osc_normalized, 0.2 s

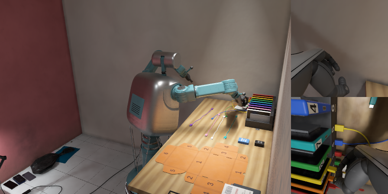R 762 -288 84, 99 -13 -8, -7 11 -99, 0, tips 18 41 105, 20 50 106, 7 44 65. L 548 154 189, 57 -25 -79, -40 -92 0, 10, tips 17 -29 106, 17 -65 108, 6 -43 74. Base. Camera -855 -1411 804, 47 81 -34, 85 -52 -5

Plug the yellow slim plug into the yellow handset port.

[-0.008, 0.023, -0.001, -0.054, -0.038, -0.004, 1.00, 0.000, 0.000, 0.000, 0.000, 0.000, 0.000, 0.000, 0.000, 0.000, 0.000, 0.000, 0.000, 0.000, 0.000, 0.000, 0.78, 0.000, 0.000, 0.000, 0.000, 0.000, 0.000, 0.000, 0.000, 0.000, 0.000, 0.000, 0.000]
